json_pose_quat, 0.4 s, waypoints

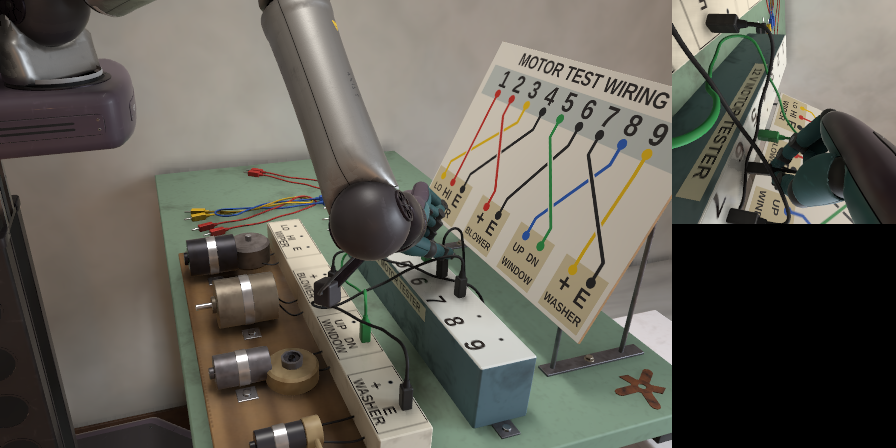R 507 -330 126, 79 6 -60, 2 99 12, 0, tips 13 41 124, 20 55 127, 6 45 62, -10 42 56, -22 42 51. Base. Camera 148 -930 489, 30 85 -43, 94 -33 0
{"arm": {"position": [0.507, -0.330, 0.126], "rotation": [0.442, 0.037, 0.895, 0.051], "gripper": 0.000, "thumb": [0.013, 0.041, 0.124], "index": [0.020, 0.055, 0.127], "middle": [0.006, 0.045, 0.062], "ring": [-0.010, 0.042, 0.056], "little": [-0.022, 0.042, 0.051]}, "base": [0.000, 0.000, 0.000]}

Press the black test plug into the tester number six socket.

{"arm": {"rotation": [0.437, 0.036, 0.898, 0.043], "gripper": 0.009, "thumb": [0.015, 0.029, 0.125], "index": [0.015, 0.065, 0.125], "middle": [0.006, 0.044, 0.073], "ring": [-0.010, 0.041, 0.062], "little": [-0.021, 0.039, 0.059]}}
